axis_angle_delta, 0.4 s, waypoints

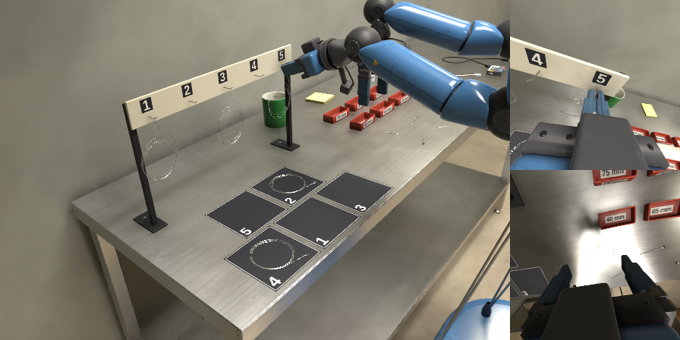R 529 -33 132, 0 0 -100, 0 -100 0, 94. L 655 176 243, 93 -5 -37, 0 -99 14, 5. Base. Camera 2 996 553, 61 -62 -49, -74 -67 -7

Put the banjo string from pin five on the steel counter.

left position: -0.7 0.0 0.3; gripper: 0.7
base: 0.0 0.0 0.0
